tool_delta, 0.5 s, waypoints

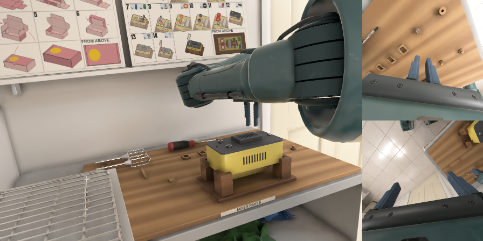R 485 -23 614, 0 100 0, -99 0 16, 110. L 219 230 798, 0 100 -1, 87 0 -49, 14. Base. Camera 1213, -2 25 97, 100 9 0

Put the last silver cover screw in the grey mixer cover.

L538482518500501405500 B500500500
